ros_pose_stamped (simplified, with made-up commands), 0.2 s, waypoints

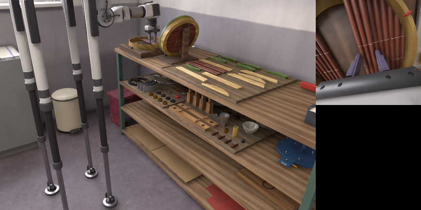R 803 339 891, 0 1 -100, 100 -1 0, 38. Base. Camera -392 -1392 1365, 53 73 -44, 81 -58 2
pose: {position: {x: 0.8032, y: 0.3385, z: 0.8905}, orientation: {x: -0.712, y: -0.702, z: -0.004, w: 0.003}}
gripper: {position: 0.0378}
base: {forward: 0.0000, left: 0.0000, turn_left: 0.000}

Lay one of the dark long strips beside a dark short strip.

pose: {position: {x: 0.8032, y: 0.3385, z: 0.8908}, orientation: {x: -0.712, y: -0.702, z: -0.004, w: 0.003}}
gripper: {position: 0.0528}
